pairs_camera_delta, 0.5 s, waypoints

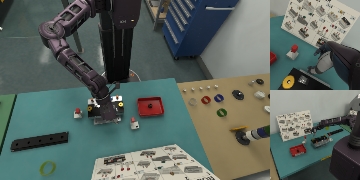R -91 132 658, 21 44 87, 20 86 -48, 26, tips 12 13 104, 13 66 106, 6 37 62, -8 34 56, -18 33 50. Base. Camera 749, 10 -51 -85

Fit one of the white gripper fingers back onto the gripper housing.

position x=+58 y=+26 z=+21 rotation rx=+0.9 ry=+5.1 rz=-4.1 grip=+1 thumb thumb_x=+0 thumb_y=+1 thumb_z=+0 index index_x=-1 index_y=-2 index_z=+0 middle middle_x=+0 middle_y=+0 middle_z=+0 ring ring_x=+0 ring_y=+0 ring_z=+0 little little_x=+0 little_y=+0 little_z=+0 | base forward=+0 left=+0 turn_left=+0.0
